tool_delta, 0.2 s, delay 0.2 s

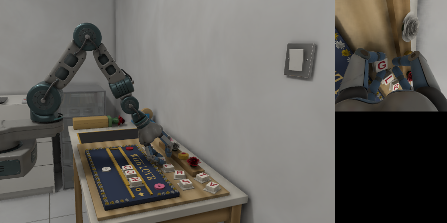R 6 436 1092, 57 82 7, 67 -40 -63, 33, tips 0 -34 156, 17 0 151, 0 18 151, -35 0 157. Camera 484, 1 22 97, 100 -3 0

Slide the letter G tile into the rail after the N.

R500521470497498507515t500501500i515500505m500515505r503500499
